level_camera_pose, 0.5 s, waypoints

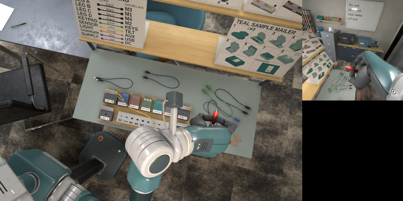R 160 492 35, 34 82 46, 92 -20 -33, 0, tips 17 35 106, 19 56 108, 7 45 62, -11 43 56, -22 42 51. Base. Camera 2155, -1 99 16, 100 1 0
R540623259534582546592480467000t500500500i500500500m500500500r500500500l500500500 B500500500

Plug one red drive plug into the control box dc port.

Rt501511494i503489493l501500500
